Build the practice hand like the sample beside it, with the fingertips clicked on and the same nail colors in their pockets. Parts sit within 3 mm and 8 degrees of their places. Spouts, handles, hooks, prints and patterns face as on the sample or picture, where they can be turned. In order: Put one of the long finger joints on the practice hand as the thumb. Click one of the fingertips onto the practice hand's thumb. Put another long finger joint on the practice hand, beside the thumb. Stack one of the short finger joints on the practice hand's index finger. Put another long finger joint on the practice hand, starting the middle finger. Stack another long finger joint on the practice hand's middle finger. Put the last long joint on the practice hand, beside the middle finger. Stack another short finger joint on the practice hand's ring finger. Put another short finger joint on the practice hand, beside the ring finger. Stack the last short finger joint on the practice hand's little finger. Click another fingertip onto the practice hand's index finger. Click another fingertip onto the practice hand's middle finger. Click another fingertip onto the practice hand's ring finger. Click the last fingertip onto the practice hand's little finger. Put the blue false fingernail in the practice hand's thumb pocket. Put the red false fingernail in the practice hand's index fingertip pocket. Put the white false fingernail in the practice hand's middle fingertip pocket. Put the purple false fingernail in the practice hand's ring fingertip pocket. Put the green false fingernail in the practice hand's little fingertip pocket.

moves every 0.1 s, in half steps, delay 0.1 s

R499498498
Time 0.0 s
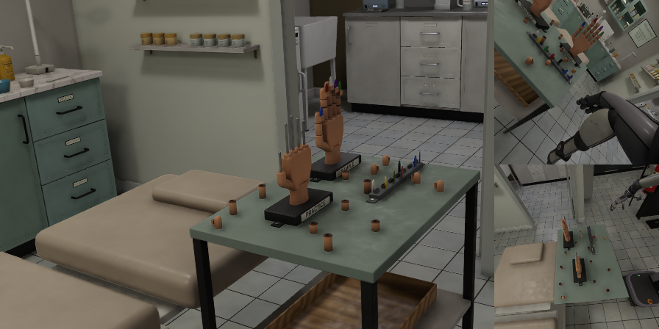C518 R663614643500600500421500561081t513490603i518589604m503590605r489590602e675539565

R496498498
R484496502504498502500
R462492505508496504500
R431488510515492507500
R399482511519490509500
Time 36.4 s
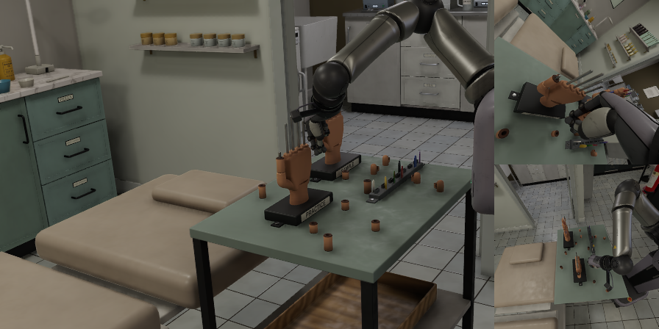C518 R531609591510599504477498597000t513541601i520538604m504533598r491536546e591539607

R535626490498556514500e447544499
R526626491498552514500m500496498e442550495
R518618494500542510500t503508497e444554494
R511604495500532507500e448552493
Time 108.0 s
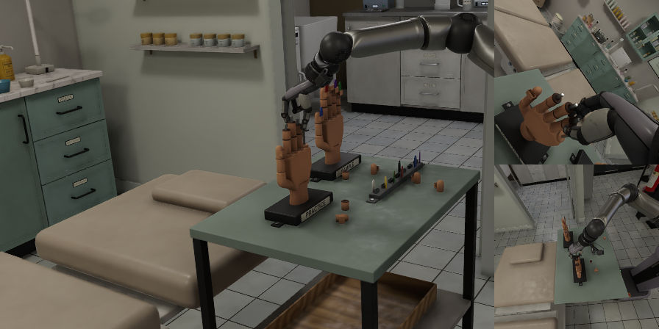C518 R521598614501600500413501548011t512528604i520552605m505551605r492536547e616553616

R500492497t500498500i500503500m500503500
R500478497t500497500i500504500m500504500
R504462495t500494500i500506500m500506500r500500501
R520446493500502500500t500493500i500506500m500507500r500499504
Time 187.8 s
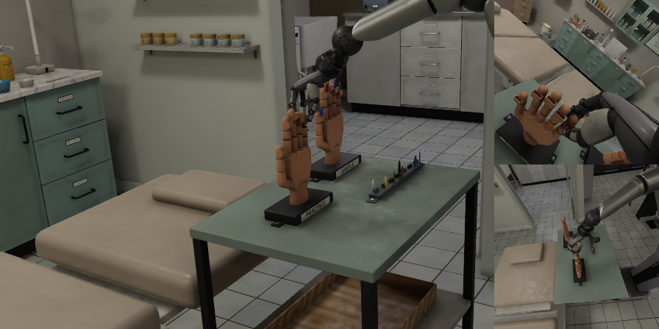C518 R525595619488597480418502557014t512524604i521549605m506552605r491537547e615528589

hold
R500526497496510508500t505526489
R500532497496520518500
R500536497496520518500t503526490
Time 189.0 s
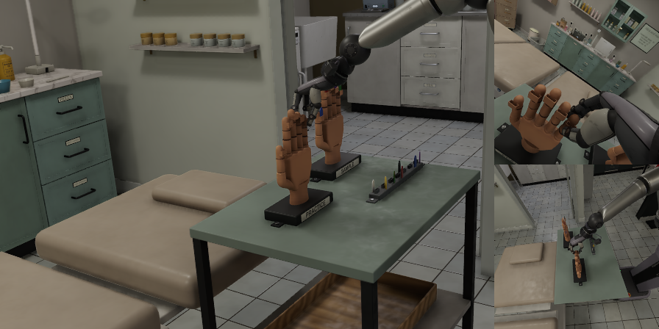C518 R525597619477595480424495565013t513524604i521548605m506551604r491537547e616526587

R499490498
hold
hold
hold
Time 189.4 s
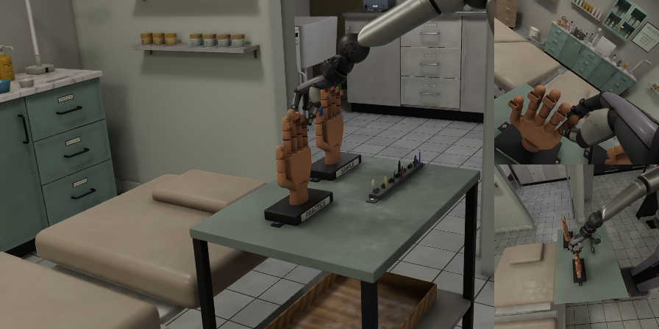C518 R525596619478596480424497565014t512524604i521548605m506551605r491537547e616526587

Rt502514496i498493498m499494498
R500494497t500501500i500501500m500501500
Rt500499500i500502500m500502500
Rt500498500i500503500m501503500
R500494497t500497500i500503500m501504500
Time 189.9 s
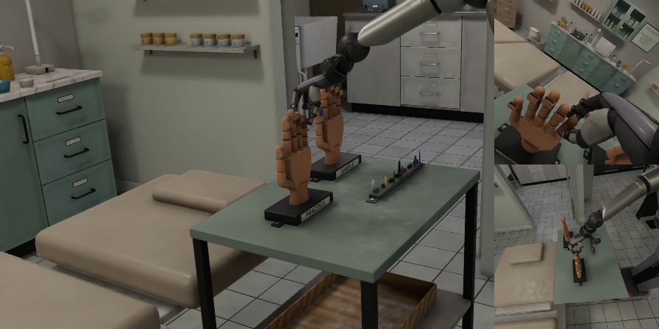C518 R525596619478595480424496565018t512521605i521550606m505553605r491537547e616526586

R502494499t501494500i500511500m500508500r500499502
R502490499t501492500i499512500m500509500r500498505
R500484497t501496500r501498505
R500476497t500499500r501498506
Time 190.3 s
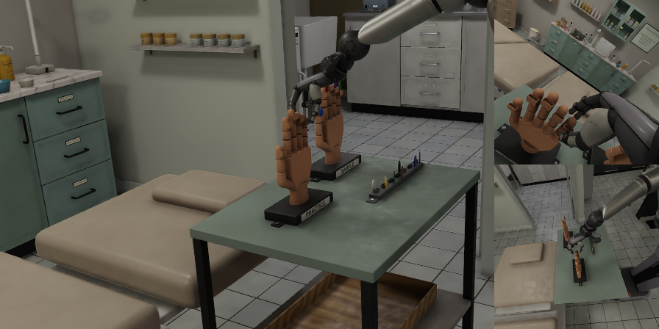C518 R525594619478595480424496565033t513515605i521560606m506561605r491535550e617526586

R500472497
R500476497m499500500r500500503
hold
Rr500500501
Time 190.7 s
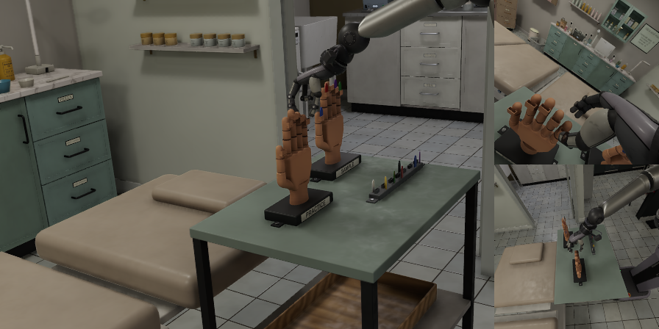C518 R525590619478595480424496565036t513515605i520563606m505563605r492534555e618525586

hold
hold
Re503502510
Re510506525
Re517510537
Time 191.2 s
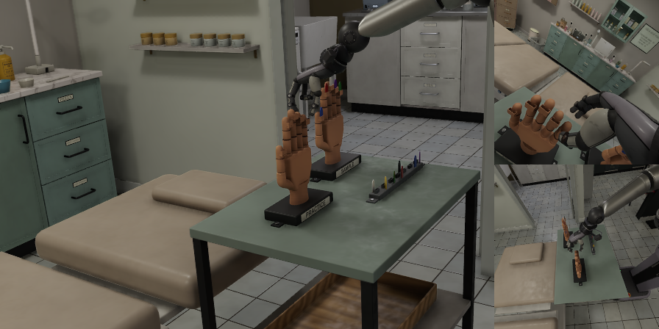C518 R525590619478595480424496565036t513515605i520563606m505563605r492534555e618525586

Re520514545
Re521516549
R500500497e520520552
Re521526554
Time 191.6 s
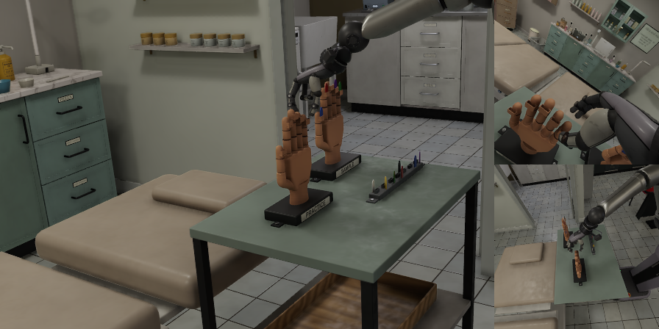C518 R525590619478595480424496565036t513515605i520563606m505563605r492534555e621527593

Re521532556
Re519538560
Re518544563
R499498498502498499500e517552564
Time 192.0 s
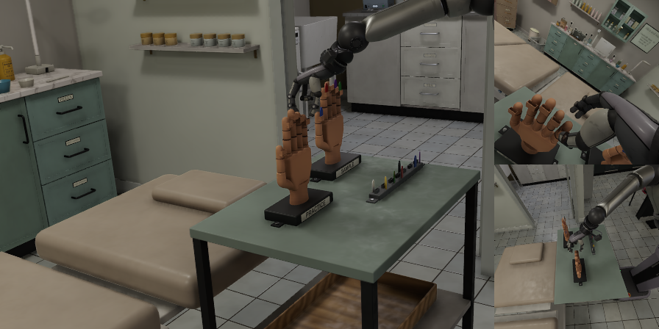C518 R525590619478595480424496565036t513515605i520563606m505563605r492534555e625532602

Re513558562
Re510564559
R500498500500500500500e506560550
Re503542532
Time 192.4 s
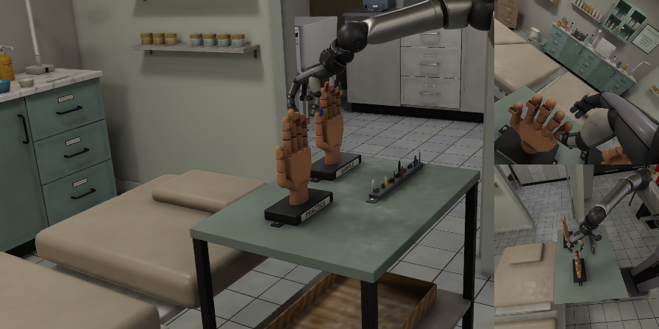C518 R525590619479596480423496564036t513515605i520563606m505563605r492534555e627541613

hold
hold
hold
hold
hold
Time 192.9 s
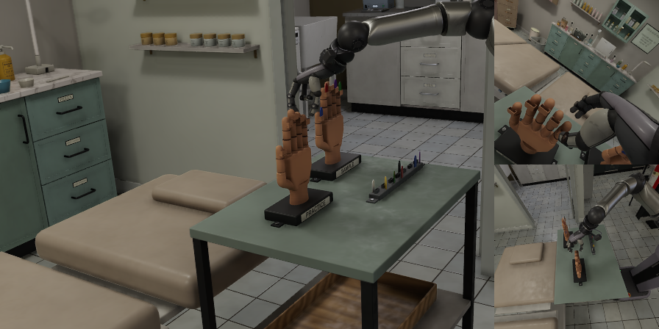C518 R525590619478596480424496564036t513515605i520563606m505563605r492534555e628546617

Rt500499500i499502500m500499500
Rt500493501i498510501m499488493
Rt500483501i496519501m499479480
Rt500478499i494521499m500476466
Rt500481498i495516497m501486467
Ri496508497m501494478
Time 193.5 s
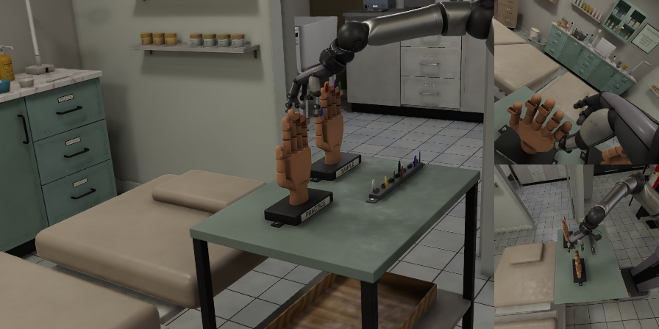C518 R525590619479596480423496564049t513501606i517581607m504542586r492534555e628546617

Rm500498492
Rm500499496
hold
Rt500507501i500496501
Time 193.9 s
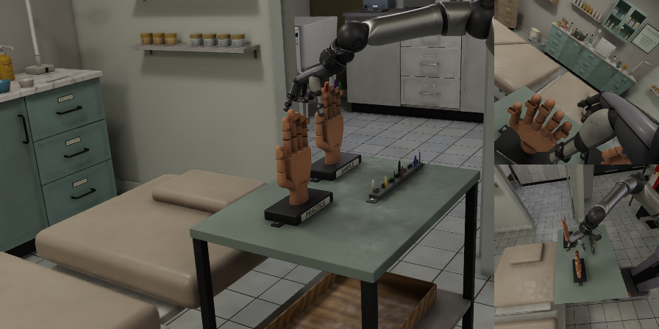C518 R525590619479596480423496564059t513490603i513587604m505536564r492534555e628546617

R504490499t500516501i500488501
R512482503502502499500i500488500
R528478512503502498500t500512500i500492499
R545484522505502494500t500512500i500492499
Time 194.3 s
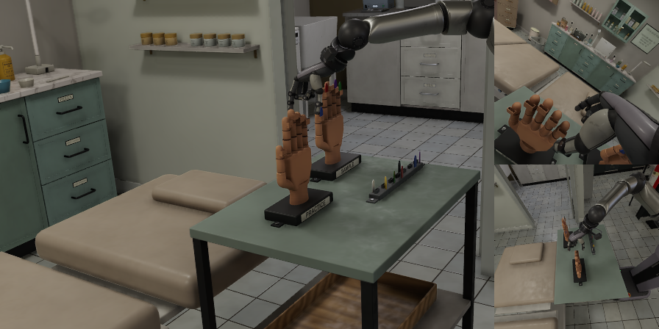C518 R526589620479596480424496565039t513504604i513574606m505536563r492534555e629546617

R562492532507502493500t500514500i500488500
R571502537509502491500t500513500i500487500
R576510541510502490500t500510500i500488500e563510516
R579516542512502489500t500509500i500489500e563514516
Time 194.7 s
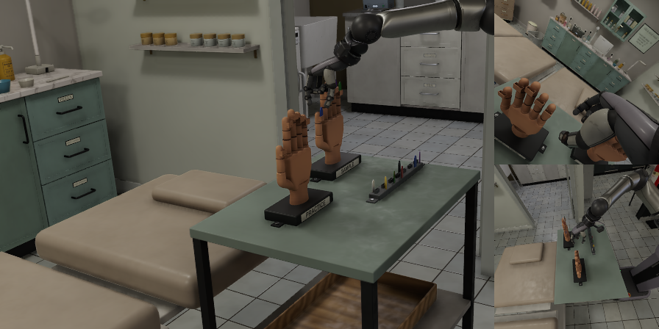C518 R536588626482597485424497565019t513518605i513562605m505536563r492534555e636545618

R578520540512504486500t500503499i500494499m500500499e559516514
R575522539512504486500t500501500i500498500
R575526539512504486500t500502499i500496499
R575530539514504485500t501512497i502487497m500500498r500500498
